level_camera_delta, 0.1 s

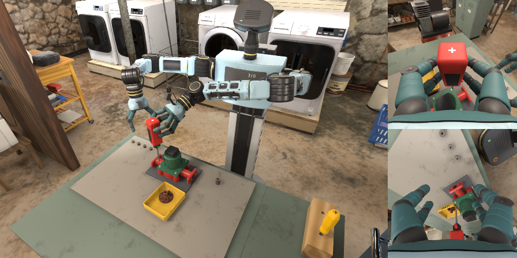R -239 575 803, 9 98 -19, 91 -1 42, 80, tips 19 -48 131, 19 48 131, -19 48 131, -19 -48 132. L -155 503 672, -74 45 -50, -56 1 83, 35, tips 20 25 130, 19 -26 131, -19 -25 131, -19 26 131. Base. Camera 766, -1 60 80, 100 2 0

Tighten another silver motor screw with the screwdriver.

R500500500t500500500i500500500m500501500r500500500 L501504494500500500485t500468486i499545473m499545474r499455473 B500500500
